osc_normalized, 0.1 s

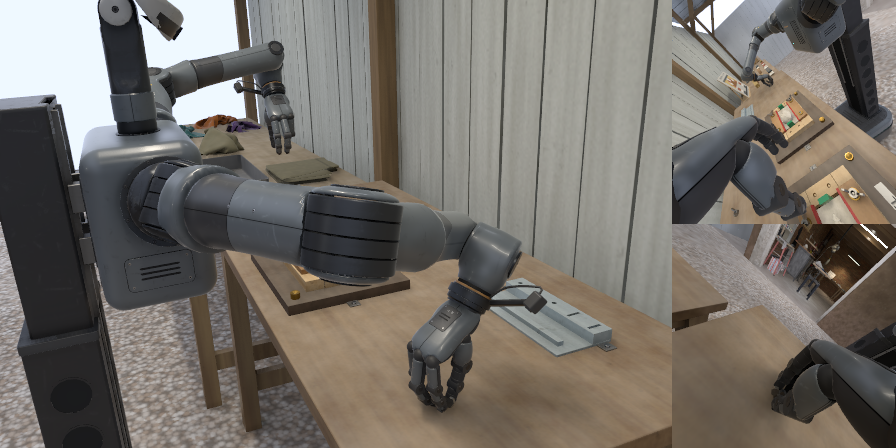R 399 -349 20, 0 0 -100, -99 -15 0, 8, tips 16 32 124, 24 56 125, 6 57 125, -13 40 66. L 416 538 242, 0 0 -100, 0 100 0, 71, tips 16 -3 123, 27 -90 125, 6 -90 125, -13 -40 66. Base. Camera 23 -981 542, 32 89 -32, 93 -36 -6

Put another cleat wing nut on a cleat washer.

[-0.003, 0.087, 0.041, -0.002, 0.006, -0.051, 1.00, -0.002, -0.015, 0.005, 0.000, 0.000, 0.000, 0.000, 0.000, 0.000, 0.000, 0.000, 0.000, 0.000, 0.000, 0.000, 0.000, 0.000, 0.000, -0.48, 0.000, 0.000, 0.000, 0.000, 0.000, 0.000, 0.000, 0.000, 0.000, 0.000, 0.000, 0.000, 0.000, 0.000, 0.000]
